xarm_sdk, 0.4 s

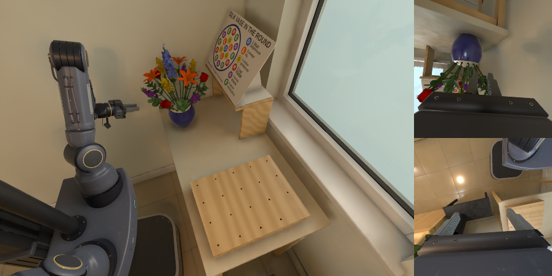R 282 -376 409, 0 0 -100, 0 100 0, 110. L 203 548 132, 80 41 -43, -46 89 0, 21. Base. Camera 458 -298 806, 8 63 -77, 98 -20 -6
right.set_servo_cartesian([281.7, -376.2, 409.0, -180.0, -0.1, 180.0])
right.set_gripper_position(850)
left.set_servo_cartesian([203.0, 547.7, 131.6, -179.8, 64.4, -152.4])
left.set_gripper_position(160)
base.move(0.0, 0.0, 0.0)

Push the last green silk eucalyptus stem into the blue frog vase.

right.set_servo_cartesian([281.4, -376.4, 409.1, -180.1, -0.1, 180.0])
left.set_servo_cartesian([190.6, 551.5, 148.7, -179.9, 60.3, -151.6])
left.set_gripper_position(541)
base.move(-0.1, 0.0, 0.0)
